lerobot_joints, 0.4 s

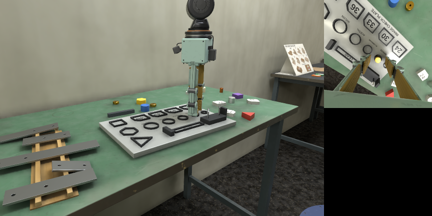R joints 40 40 107 0 34 20, 602 -478 903, 0 0 -100, -87 -50 0, 60. Torso joints 107. Base. Camera 1178 78 1153, -58 -76 -31, -80 61 0
{"j1.pos": 39.9, "j2.pos": 39.5, "j3.pos": 106.8, "j4.pos": 0.1, "j5.pos": 33.8, "j6.pos": 19.9, "grip.pos": 34, "t1.pos": 107.3, "forward.pos": 0.0, "left.pos": 0.0, "turn_left.pos": 0.0}

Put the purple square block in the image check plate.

{"j1.pos": 40.4, "j2.pos": 37.5, "j3.pos": 107.1, "j4.pos": 0.1, "j5.pos": 35.6, "j6.pos": 20.2, "grip.pos": 34, "t1.pos": 107.3, "forward.pos": 0.0, "left.pos": 0.0, "turn_left.pos": 0.0}
